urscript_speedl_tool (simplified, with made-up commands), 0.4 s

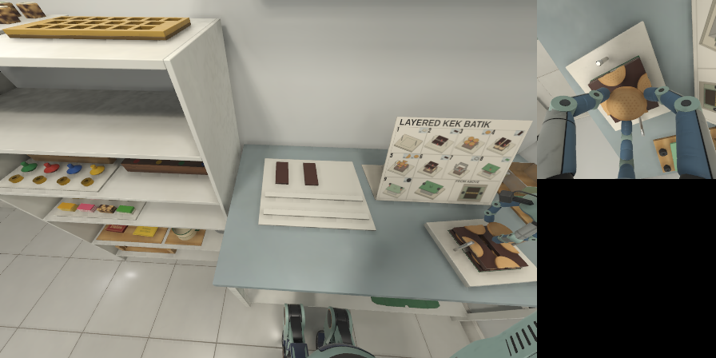R 636 462 204, -1 100 0, 80 1 60, 56, tips 0 -35 146, 31 18 146, -32 19 147. Base. Camera 1400, 0 76 64, 100 0 0

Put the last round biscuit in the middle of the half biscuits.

speedl(in_tool([-0.039, 0.017, 0.070, 0.00, 0.01, 0.11]), a=5)
rq_move(182)
set_thumb([0.000, 0.000, 0.000])
set_index([0.000, 0.000, 0.000])
set_middle([0.000, 0.000, 0.000])
set_base([0.000, 0.000, 0.000])
